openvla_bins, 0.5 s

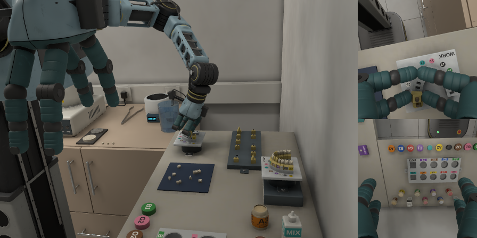R -118 -4 355, 8 93 36, 23 -37 90, 112, tips 19 -66 131, 19 66 131, -19 66 131, -19 -66 131. L 16 49 1052, -26 83 49, 41 -36 84, 0, tips 19 7 108, 19 -7 108, -19 -14 108, -19 13 109. Base. Camera 489, -8 -93 -36

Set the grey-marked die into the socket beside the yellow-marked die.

128 128 128 128 128 128 255 128 128 128 128 128 128 128 128 128 128 128 128 131 134 130 134 131 125 0 128 128 128 128 128 128 128 128 128 128 128 128 128 128 128
